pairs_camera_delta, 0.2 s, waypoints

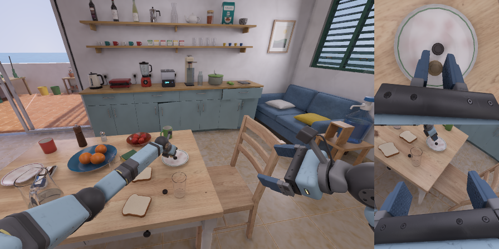R 229 107 400, -53 2 85, 63 -65 41, 94. L -96 181 954, 24 47 85, 92 17 -35, 25. Camera 663, 0 -89 -45

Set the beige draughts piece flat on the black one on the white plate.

R: position x=+0 y=+0 z=+0 | L: position x=+6 y=+0 z=+10 rotation rx=-0.1 ry=+0.0 rz=+0.0 grip=-10
